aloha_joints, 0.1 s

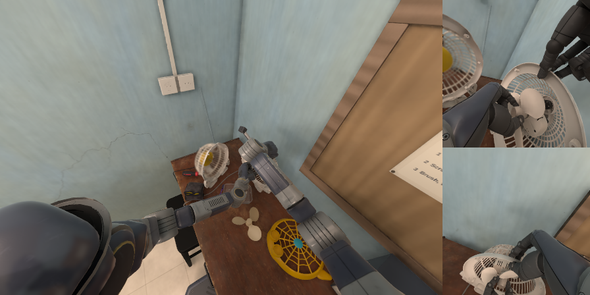R joints -8 52 -47 64 -14 -88 98, 646 -11 255, 37 11 -92, 66 -72 18, 1, tips 14 36 124, 24 51 125, 7 53 123, -10 41 57, -22 41 51. L joints 14 29 -68 59 114 35 -7, 641 -3 145, 67 -64 -37, -73 -67 -14, 7, tips 16 -33 123, 15 -64 124, 7 -45 63, -10 -43 56, -22 -42 50. Torso joints 664. Camera 110 27 779, 68 22 -70, 31 -95 0
[0.246, 0.499, -1.193, 1.026, 1.990, 0.616, -0.120, 0.07, 0.016, -0.033, 0.123, 0.015, -0.064, 0.124, 0.007, -0.045, 0.063, -0.010, -0.043, 0.056, -0.022, -0.042, 0.050, -0.140, 0.905, -0.814, 1.125, -0.239, -1.534, 1.710, 0.01, 0.014, 0.036, 0.124, 0.024, 0.051, 0.125, 0.007, 0.053, 0.123, -0.010, 0.041, 0.057, -0.022, 0.041, 0.051, 0.664]

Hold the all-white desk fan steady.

[0.242, 0.505, -1.192, 1.017, 1.989, 0.609, -0.114, 0.00, 0.021, -0.073, 0.101, 0.024, -0.022, 0.100, 0.007, -0.045, 0.063, -0.010, -0.043, 0.056, -0.021, -0.042, 0.051, -0.138, 0.898, -0.810, 1.108, -0.227, -1.520, 1.710, 0.00, 0.023, 0.081, 0.096, 0.016, 0.027, 0.113, 0.005, 0.035, 0.113, -0.010, 0.042, 0.057, -0.021, 0.041, 0.051, 0.663]
